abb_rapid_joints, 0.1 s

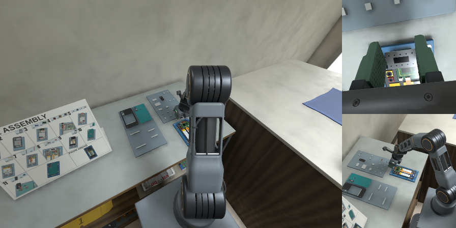R joints 29 28 114 26 21 -51, 488 -204 65, 35 -1 -94, -1 -100 1, 39. Torso joints 513. Base. Head -29 47. Camera 9 128 691, 60 -33 -73, -48 -87 0
MoveAbsJ [29.1,28.4,113.9,25.6,21.4,-51.5], vmax, fine, tool0;
g_MoveTo 39.2;
Set_torso [513.3];
Set_base [0.0,0.0,0.0];
Set_head [-29.0,47.0];

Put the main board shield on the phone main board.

MoveAbsJ [31.6,27.5,118.6,30.9,18.6,-59.5], vmax, fine, tool0;
g_MoveTo 36.4;
